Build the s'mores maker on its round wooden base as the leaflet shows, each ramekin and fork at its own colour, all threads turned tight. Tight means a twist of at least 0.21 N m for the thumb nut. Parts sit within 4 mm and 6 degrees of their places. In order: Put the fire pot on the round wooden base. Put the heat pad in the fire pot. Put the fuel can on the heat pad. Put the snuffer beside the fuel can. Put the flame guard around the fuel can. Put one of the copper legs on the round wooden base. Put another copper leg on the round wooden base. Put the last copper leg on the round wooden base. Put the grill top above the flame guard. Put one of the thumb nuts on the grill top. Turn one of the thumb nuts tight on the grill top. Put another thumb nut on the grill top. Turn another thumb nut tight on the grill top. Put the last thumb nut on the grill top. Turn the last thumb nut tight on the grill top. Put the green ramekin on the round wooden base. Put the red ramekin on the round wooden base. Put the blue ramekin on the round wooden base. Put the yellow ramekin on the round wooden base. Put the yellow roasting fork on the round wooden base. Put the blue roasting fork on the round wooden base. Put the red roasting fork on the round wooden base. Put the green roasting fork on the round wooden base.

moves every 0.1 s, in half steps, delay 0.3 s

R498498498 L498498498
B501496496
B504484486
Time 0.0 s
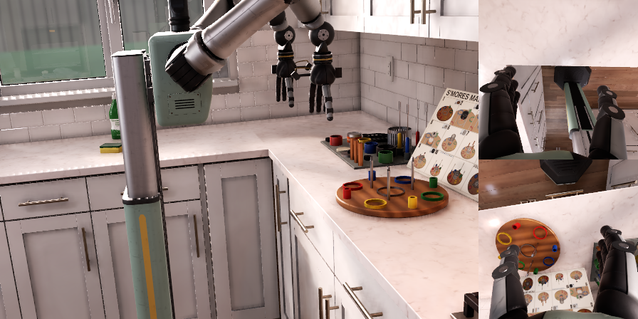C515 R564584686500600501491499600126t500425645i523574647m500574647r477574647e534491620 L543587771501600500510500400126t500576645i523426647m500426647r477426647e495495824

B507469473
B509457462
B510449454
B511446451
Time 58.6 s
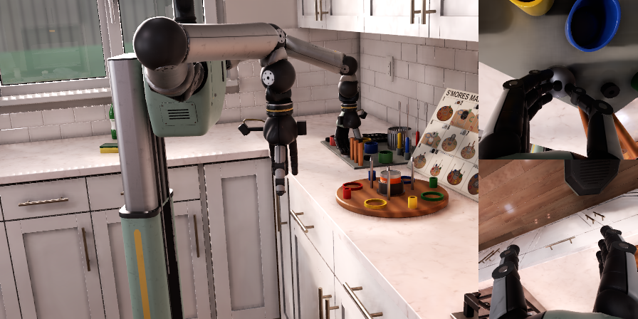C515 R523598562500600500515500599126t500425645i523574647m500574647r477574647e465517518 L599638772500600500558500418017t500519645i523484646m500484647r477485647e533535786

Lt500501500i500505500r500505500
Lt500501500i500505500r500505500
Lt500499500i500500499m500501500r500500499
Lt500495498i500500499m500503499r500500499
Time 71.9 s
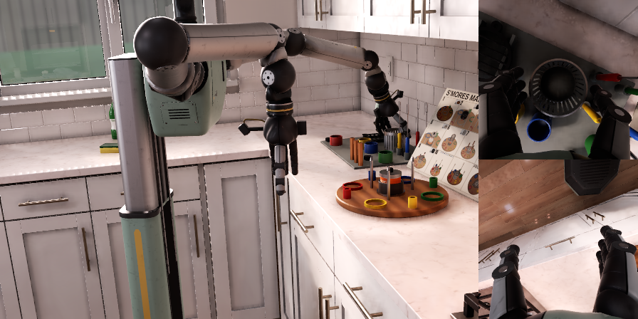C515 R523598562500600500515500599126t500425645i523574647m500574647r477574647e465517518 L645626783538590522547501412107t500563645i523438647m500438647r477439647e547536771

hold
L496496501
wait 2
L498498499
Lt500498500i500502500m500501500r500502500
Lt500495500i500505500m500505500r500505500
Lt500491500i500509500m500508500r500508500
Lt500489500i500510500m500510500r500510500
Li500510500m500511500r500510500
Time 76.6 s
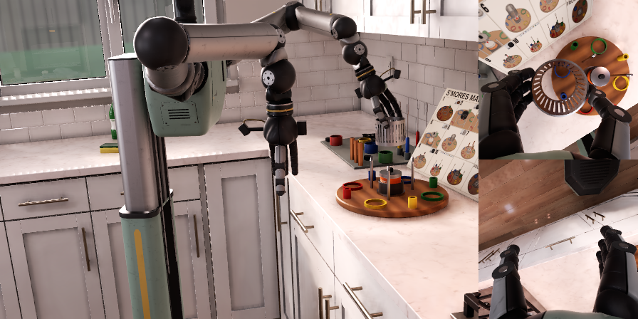C515 R523599562500600500515500599126t500425645i523574647m500574647r477574647e465517518 L613594679540589480454500411086t500554645i523455646m500451646r477454646e549513760

L472528418500518500500e523512434
L474526442500514500500
L486514476
L495502495500502500500
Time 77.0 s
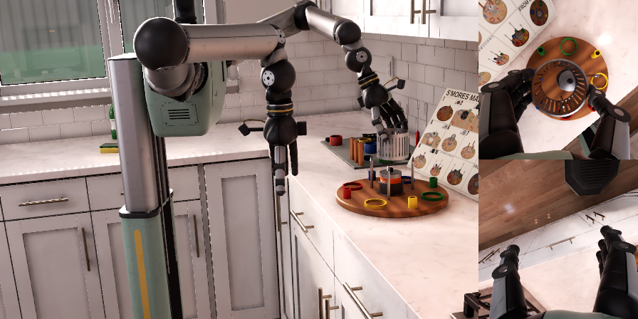C515 R523599562500600500515500599126t500425645i523574647m500574647r477574647e465517518 L608598654536590475440502420086t500554645i523455646m500451646r477454646e557513741

hold
hold
L497498503498500499500
hold
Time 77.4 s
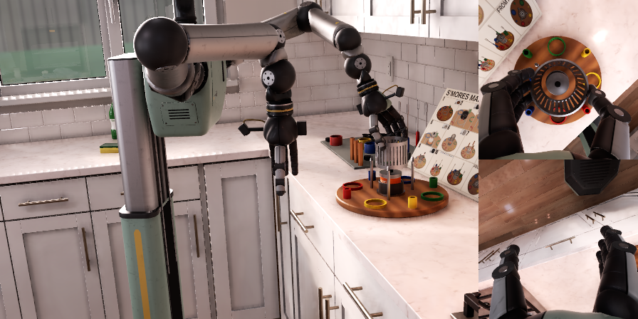C515 R523599562500600500515500599126t500425645i523574647m500574647r477574647e465517518 L606601649534590474436502423086t500554645i523455646m500451646r477454646e559514735

L497500503
L496504507
L498512508
L498524506
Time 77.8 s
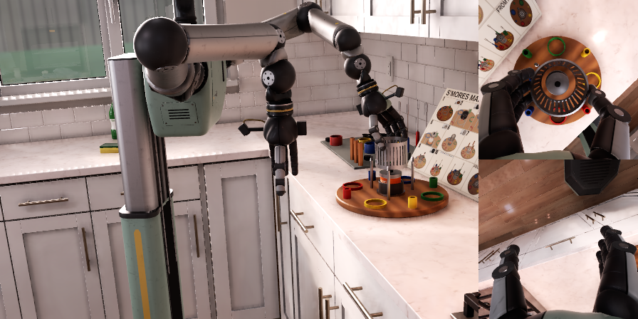C515 R523599562500600500515500599126t500425645i523574647m500574647r477574647e465517518 L606602649534590474436502423086t500554645i523455646m500451646r477454646e559514735

L497532503
L498536501
L498538501
L497538503
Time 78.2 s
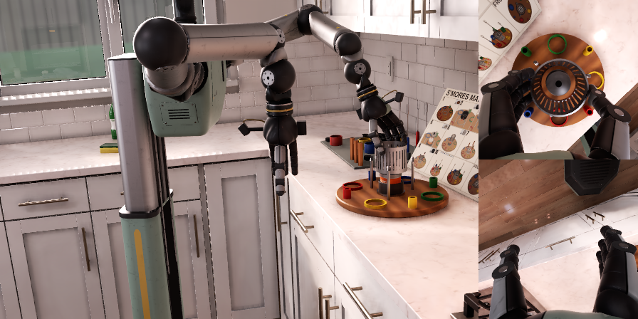C515 R523599562500600500515500599126t500425645i523574647m500574647r477574647e465517518 L606606649534590474436502423086t500554645i523455646m500451646r477454646e560516736

L497536503
L497532503
L497522503
L498508501
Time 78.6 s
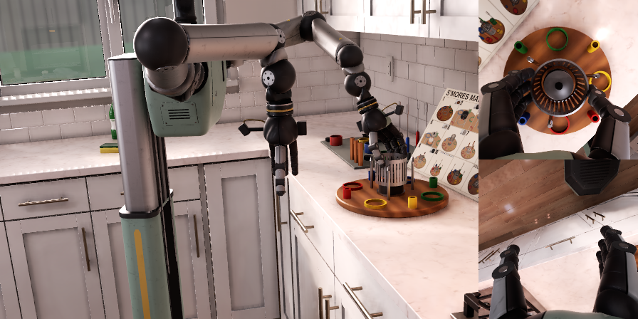C515 R523599562500600500515500599126t500425645i523574647m500574647r477574647e465517518 L606615649534590474437502423086t500554645i523455646m500451646r477454646e561522735

hold
hold
L497496503
hold
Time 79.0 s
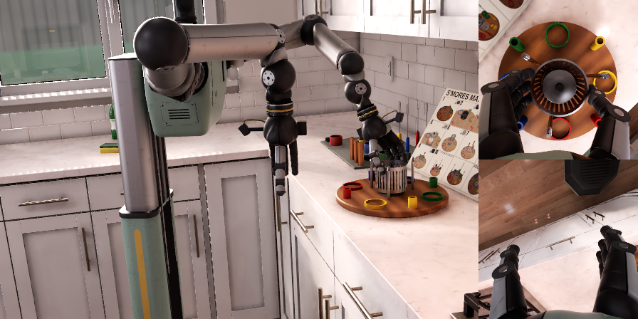C515 R523599562500600500515500599126t500425645i523574647m500574647r477574647e465517518 L606620649534590474436502423086t500554645i523455646m500451646r477454646e562525734

hold
L498496506
hold
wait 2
L498502501
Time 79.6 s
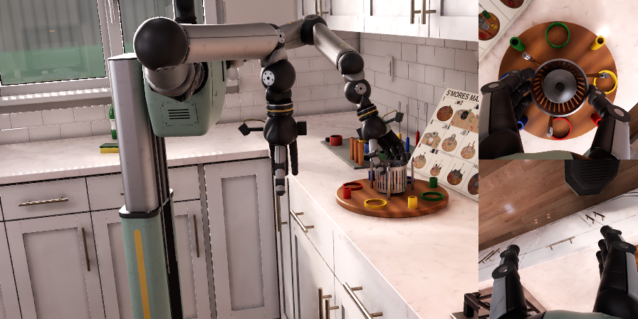C515 R523599562500600500515500599126t500425645i523574647m500574647r477574647e465517518 L606619650534590474437502423086t500554645i523455646m500451646r477454646e562525734

L498508499
L498512501
L498512501
L499508504
L499500504
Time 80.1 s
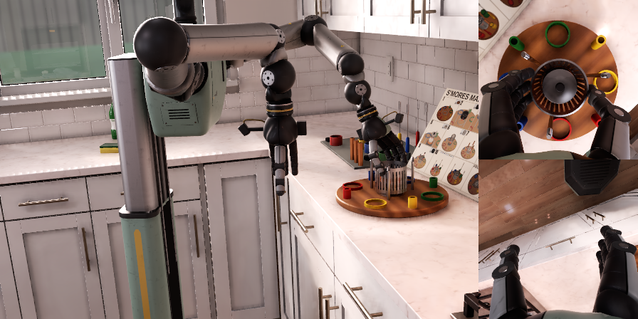C515 R523599562500600500515500599126t500425645i523574647m500574647r477574647e465517518 L606621649534590474436502423086t500554645i523455646m500451646r477454646e562525734

hold
hold
L498500501t500496500i500502500m500503500r500502500
Lt500499500i500500501m500500501r500500501
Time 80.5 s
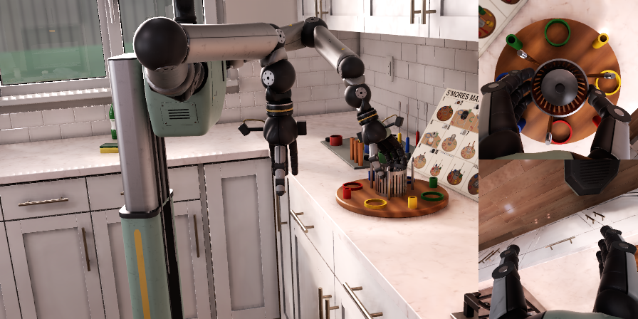C515 R523599562500600500515500599126t500425645i523574647m500574647r477574647e465517518 L606622649534590474436502423086t500555645i523455646m500451646r477454646e562527734

Lt500501500i500499500m500499500r500499500
Lt500501500i500499500r500499500
Lt500501500i500499500m500499500r500499500
Lt500502500i500498500m500499500r500499500
Lt500505500i500495500m500495500r500495500
Lt500506500i500490500m500493500r500490500
Lt500504500i500491500r500490500
Lt500501500m500497500
Lt500499500
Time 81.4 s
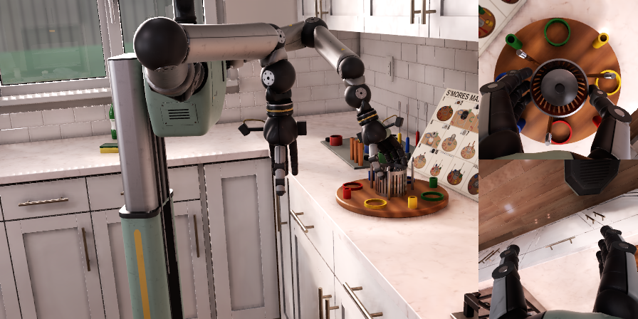C515 R523599562500600500515500599126t500425645i523574647m500574647r477574647e465517518 L606623649534590474436502423094t500558645i523450647m500446647r477450647e563527734

hold
Li500499500
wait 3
L499480504
L499460504
L498454501
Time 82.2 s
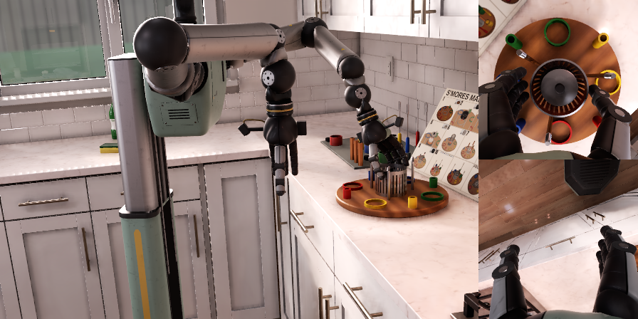C515 R523599562500600500515500599126t500425645i523574647m500574647r477574647e465517518 L606623649534590474436502423099t500559645i523442647m500442647r477442647e563527734

L496464501
L498478501
hold
hold
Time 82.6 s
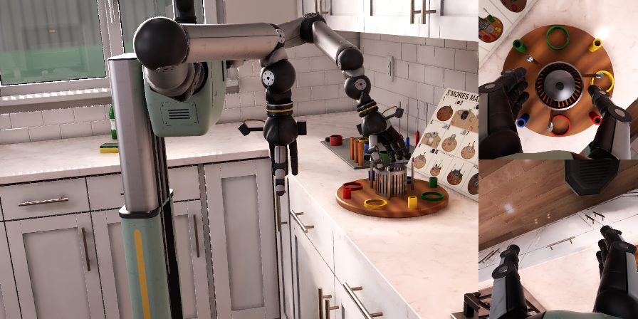C515 R523599562500600500515500599126t500425645i523574647m500574647r477574647e465517518 L606615649534590474437502423099t500560645i523442647m500442647r477442647e562523735

hold
hold
Lt500501500i500497500m500499500r500497500
Lt500505501i500486498m500495501r500487498
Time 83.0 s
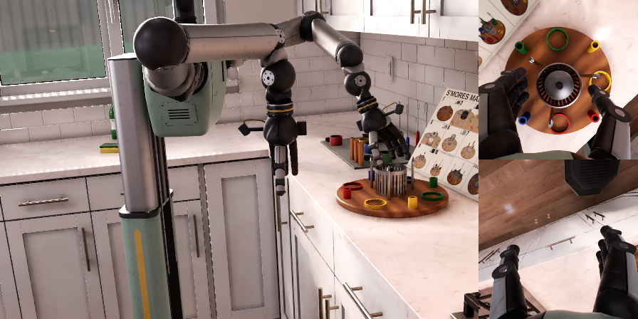C515 R523599562500600500515500599126t500425645i523574647m500574647r477574647e465517518 L606614649534590474436502423099t500560645i523442647m500442647r477442647e561522735

Lt500511501i500472493m500489501r500473493
Lt500511501i500465487m500487500r500462485
Lt500510499i500473488m500490499r500472487
Lt500507499i500484490r500485491
Li500491493r500492494
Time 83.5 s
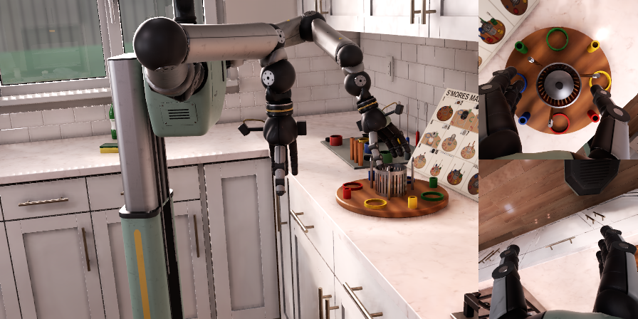C515 R523599562500600500515500599126t500425645i523574647m500574647r477574647e465517518 L606614649534590474436502423115t500567646i523422644m500434648r477423643e561522735

Lm500499500
hold
L499498518500492500500t500496500m500504500
L498496547502478501500t500493500m500508500
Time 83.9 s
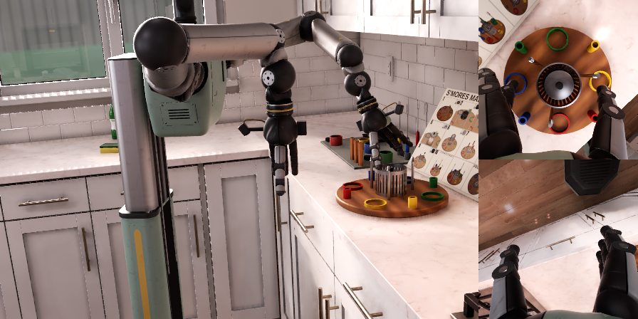C515 R523599562500600500515500599126t500425645i523574647m500574647r477574647e465517518 L606614649534590474436502423126t500575645i523401632m500427647r477399631e561522735

L496496580501464502500t500490500m500510500e489488532
L496496604503452505500t500490500m500510500
L496496617503446505500t500491500m500510500
L495498623503442505500t500492499m500511499
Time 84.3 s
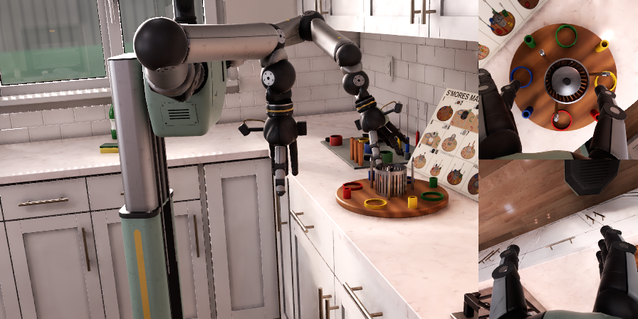C515 R523599561500600500515500599126t500425645i523574647m500574647r477574647e465517518 L606614656536591479446502416120t500570646i523398630m500433647r477397629e561522737

L492500624503440505500t500494499m500511500
L490500624503442505500t500494499m500511500
L489502627503442505500t500493500m500511500
L489502627500440506500t500492500m500512500e475502547
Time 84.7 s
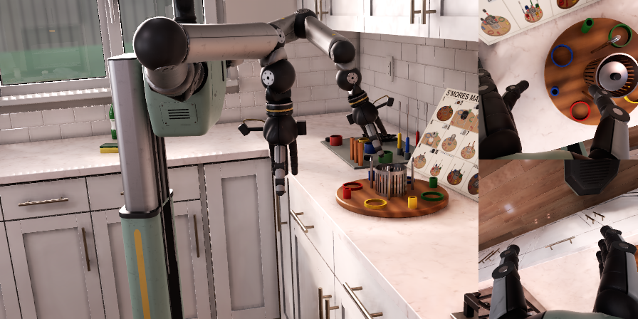C515 R523598562500600500515500599126t500425645i523574647m500574647r477574647e465517518 L605613682539592495484502401096t500560645i523398630m500446646r477397629e557520749

L488502627500442506500t500491500m500512500e471498548
L490504627500442506500t500491500m500512500e468500550
L488506625498442506500t500491500m500512500e469494541
L489502621499444504500t500491500m500511500e470494538
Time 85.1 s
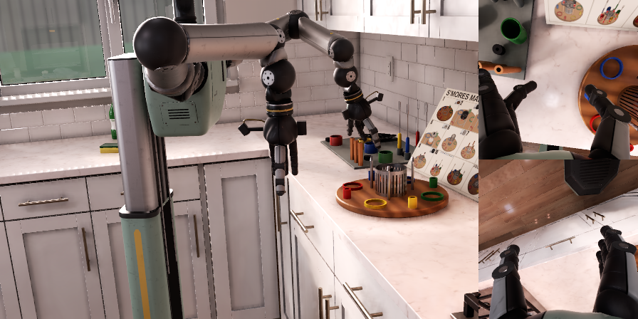C515 R523599562500600500515500599126t500425645i523574647m500574647r477574647e465517518 L604614710533594512529502404076t500553645i523398630m500459647r477397629e551520761

L488502610499450504500t500491500m500505500
L490502586499460504500t500491500m500504500
L493502558499472502500t500490500
L496500522t500489500
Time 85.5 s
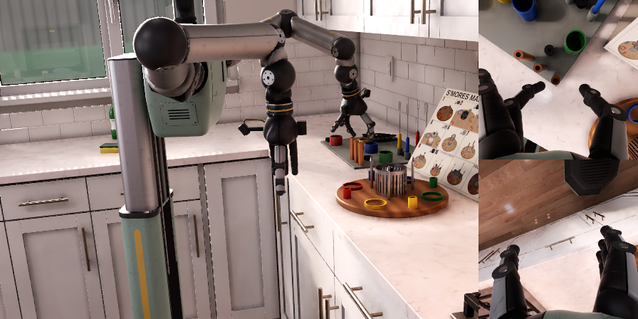C515 R523598562500600500515500599126t500425645i523574647m500574647r477574647e465517518 L601615737522595522566502425053t500543645i523398630m500472647r477397629e543520772

L497498503502498501500t500497499m500505499
Lt500490498i500502501m500517495r500502502
Lt500498500i500499499m500499500r500500499
Lt500499500m500497501
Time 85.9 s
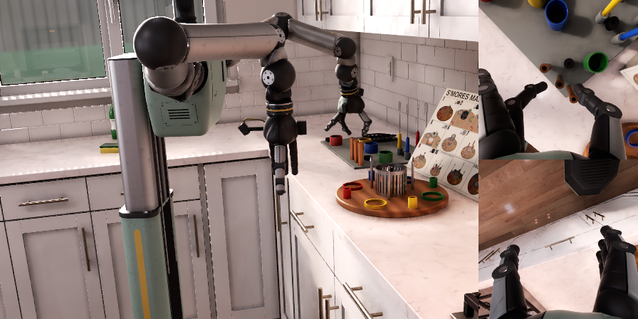C515 R523598562500600500515500599126t500425645i523574647m500574647r477574647e465517518 L600616748516596524578503437040t500532645i523398630m500475647r477397629e540522777

L498500499t500498500i500497497m500491502
L499500498t500498500i500497497r500498498
Li500497497r500498498
hold
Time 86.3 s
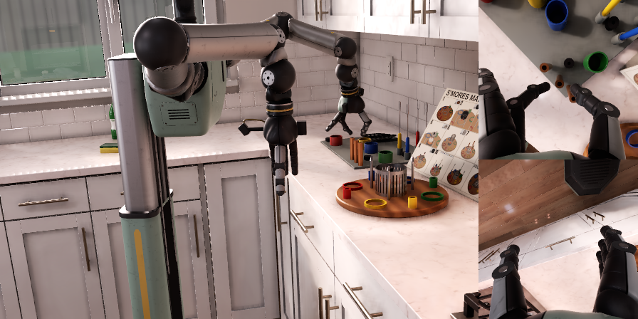C515 R523598562500600500515500599126t500425645i523574647m500574647r477574647e465517518 L600616747516595525578503437033t500529645i523400631m500478646r477400632e540521777

hold
L498514499r500498498
L500530500r500495496
L499534502i500496496
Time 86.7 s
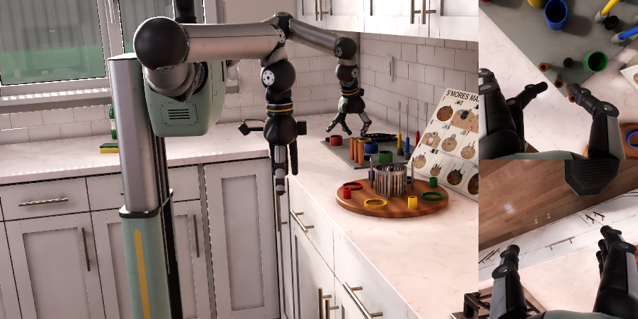C515 R523598562500600500515500599126t500425645i523574647m500574647r477574647e465517518 L600616747516595525578503437034t500527645i523400632m500475646r477402633e540521776

L500528500
L498516499
L496504501r500498498
hold
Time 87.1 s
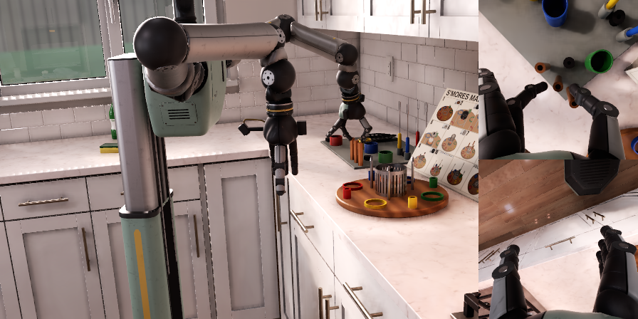C515 R523598562500600500515500599126t500425645i523574647m500574647r477574647e465517518 L601622747516595525578504437034t500527645i523400631m500475646r477400631e542524776

hold
Lt500499500i500497498m500501500
Lt500496500m500504500
Lt500492500m500508500
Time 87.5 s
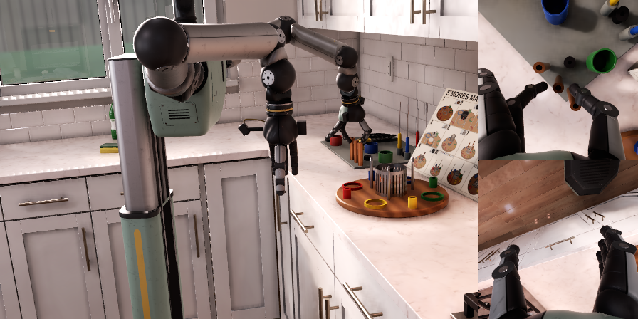C515 R523598562500600500515500599126t500425645i523574647m500574647r477574647e465517518 L600623747516595525578503437034t500527645i523400631m500475646r477399631e542525775

Lt500490500m500509500
Lt500494498i500501501m500510497r500499499
Lt500501500i500499500m500500501r500498498
Lt500499501m500501501
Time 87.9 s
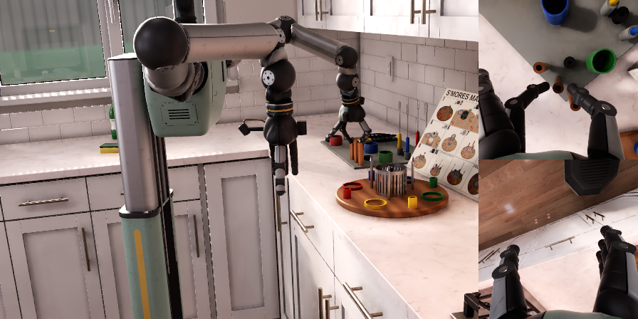C515 R523598562500600500515500599126t500425645i523574647m500574647r477574647e465517518 L600623747516595525578503437025t500523645i523398629m500480646r477400631e542525776

Lt500494498i500501501m500509497r500498498
Lt500484494i500504504m500524489r500501501
Lt500478490i500507506m500531483r500504503
Lt500481492i500508506m500525487r500506505
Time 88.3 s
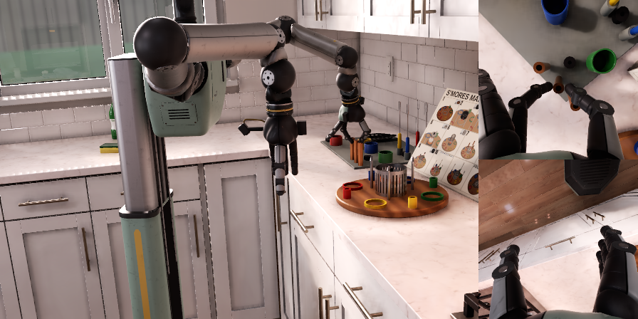C515 R523598562500600500515500599126t500425645i523574647m500574647r477574647e465517518 L600623747516595525578503437018t500519645i523398629m500484647r477400632e542525776

Lt500484493i500507505m500522489r500507505
Lt500485494i500506505m500520490r500507505
Lt500487495i500507504m500519492
Li500507504m500517492r500505503
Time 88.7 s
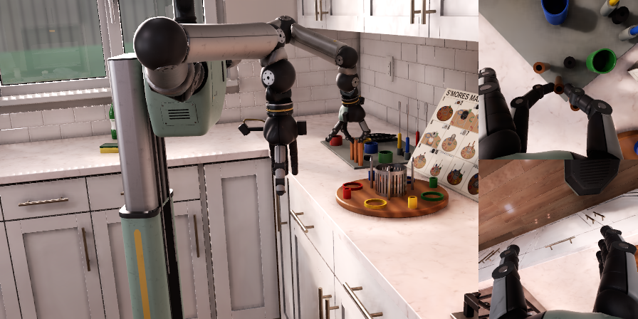C515 R523598562500600500515500599126t500425645i523574647m500574647r477574647e465517518 L600623747516595525578503437011t500516644i523405636m500488645r477405636e542525776

L498496499t500488496i500506504m500516493r500504503
L498486499t500489496i500507504r500504502
L498474499m500515494
L498470501t500490496i500503501m500514494r500501500
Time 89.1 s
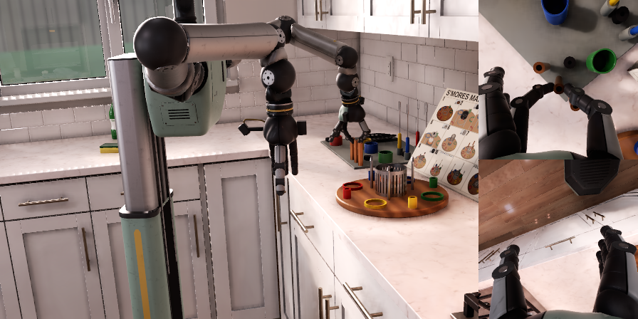C515 R523598562500600500515500599126t500425645i523574647m500574647r477574647e465517518 L600623747516595525578503437011t500517644i523413641m500487645r477412640e542525776

L498472501i500502501m500513495r500503501
Lt500491497i500502501m500512495r500504502
Li500503501r500505502
L499498502t500492497i500502500r500504502
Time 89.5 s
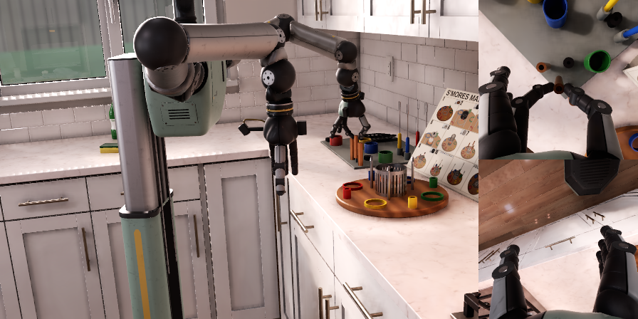C515 R523598562500600500515500599126t500425645i523574647m500574647r477574647e465517518 L600618747516595525578503437012t500517644i523419644m500487645r477415642e541523776

Li500501500m500511496r500504502
Li500501500
Lm500510496
L510494492501504498500t500493497
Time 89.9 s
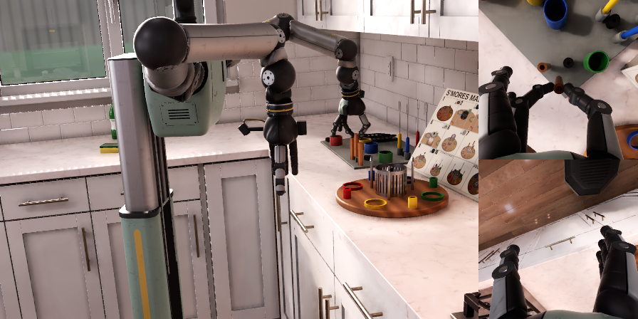C515 R523598562500600500515500599126t500425645i523574647m500574647r477574647e465517518 L601617747516595525578503437012t500517644i523422645m500487646r477420644e541523776

L533486478501512498500m500510496e519486474
L548476459501520498500e530480458
L553470439501528498500
L547468421501532498500
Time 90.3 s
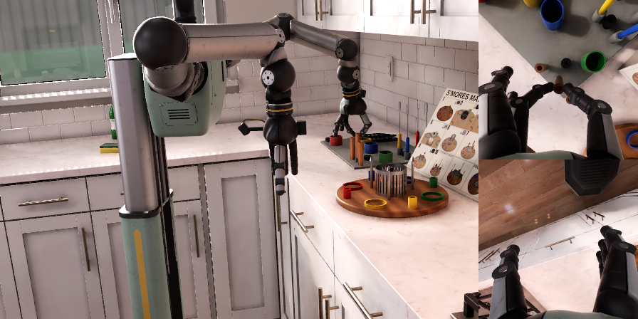C515 R523598562500600500515500599126t500425645i523574647m500574647r477574647e465517518 L603617746517595525576503435012t500517644i523423645m500487646r477422645e541522776

L534466408501534498500
L526464393501536498500
L520462383500536500500
L515464380500536500500e528476425
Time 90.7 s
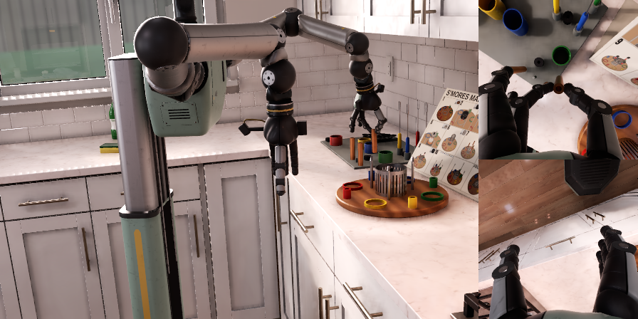C515 R523599562500600500515500599126t500425645i523574647m500574647r477574647e465517518 L614611731523595521561503420012t500517644i523423645m500487646r477423645e548518766

L513466379498538499500e524476424
L510468383498536501500
L508468382498536501500
L506470384500534500500
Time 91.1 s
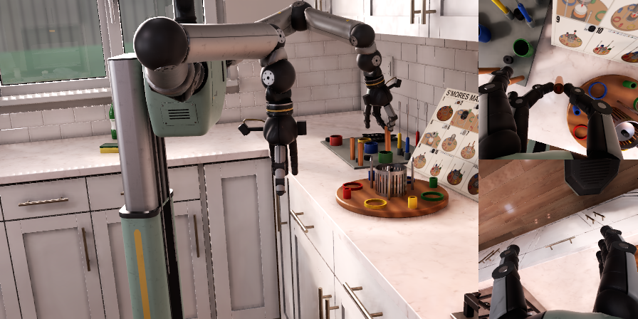C515 R523599562500600500515500599126t500425645i523574647m500574647r477574647e465517518 L619603705528595514536503407012t500517644i523423645m500487646r477423645e554513751

L505472386500534500500
L504474389500532500500
L504474396498530499500
L505478410498526499500
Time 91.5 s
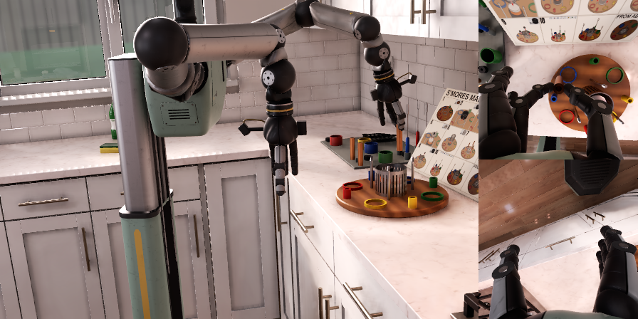C515 R523599562500600500515500599126t500425645i523574647m500574647r477574647e465517518 L621596678530595506510503401012t500517644i523423645m500487646r477423645e558510734

L504482431499522502500
L502490453500516500500
L499504481
L498512499498500499500
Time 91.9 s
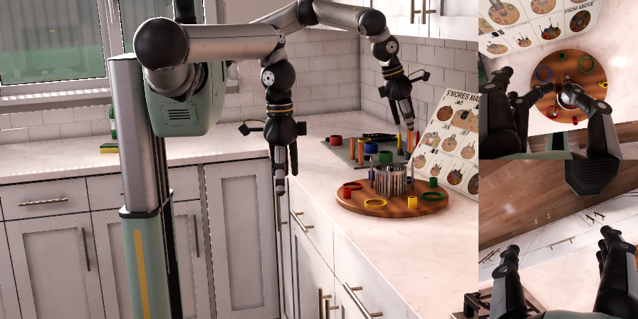C515 R523599561500600500515500599126t500425645i523574647m500574647r477574647e465517518 L622592656530595500488503401012t500517644i523423645m500487646r477423645e559508717

L498508506
L498502506
hold
hold
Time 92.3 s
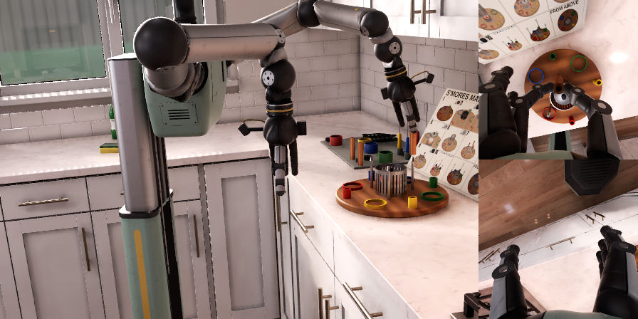C515 R523599562500600500515500599126t500425645i523574647m500574647r477574647e465517518 L622593651530595498484503401012t500517644i523423645m500487646r477423645e559509712

L498498501
hold
hold
hold
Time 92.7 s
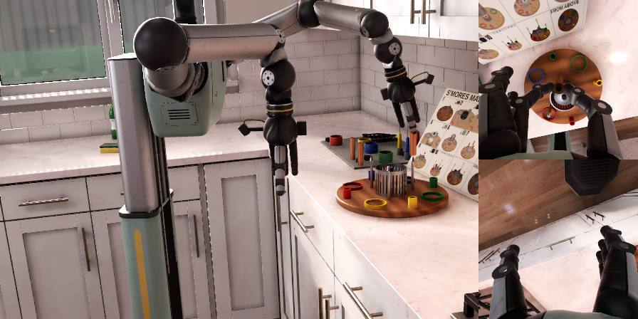C515 R523599562500600500515500599126t500425645i523574647m500574647r477574647e465517518 L622593651530595498484503401012t500517644i523423645m500487646r477423645e559509712

L498498506
hold
hold
L497498503
hold
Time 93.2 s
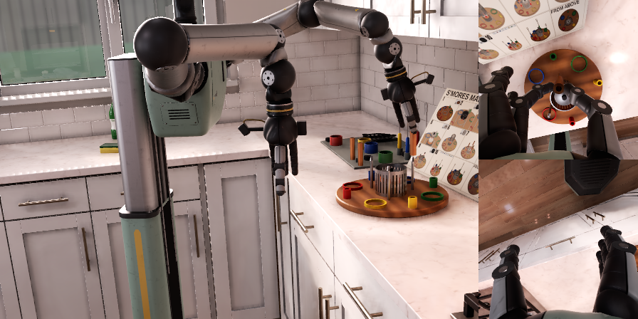C515 R523599562500600500515500599126t500425645i523574647m500574647r477574647e465517518 L623593652530595498484503401012t500517644i523423645m500487646r477423645e559509712

L497498503
L497502503502500501500
L495506503504500499500
hold
L497500503502500501500
hold
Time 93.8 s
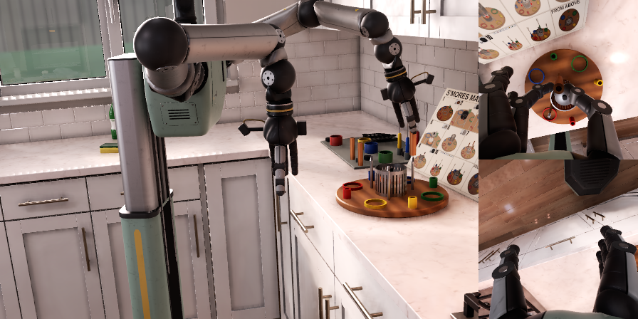C515 R523599562500600500515500599126t500425645i523574647m500574647r477574647e465517518 L622593652530595499484504401012t500517644i523423645m500487646r477423645e559510712

hold
L498504501
L498508501
L498510501
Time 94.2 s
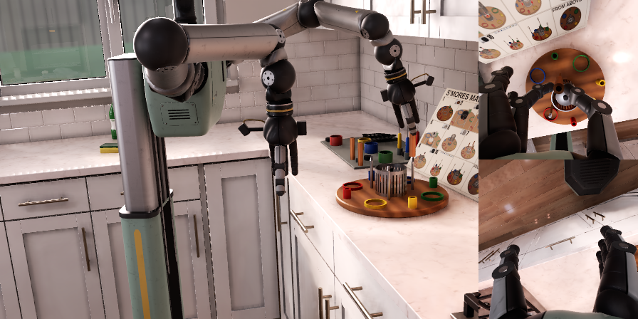C515 R523599562500600500515500599126t500425645i523574647m500574647r477574647e465517518 L622594652530595500484506401012t500517644i523423645m500487646r477423645e559510711

L498508501
L497504503
L497500503
hold
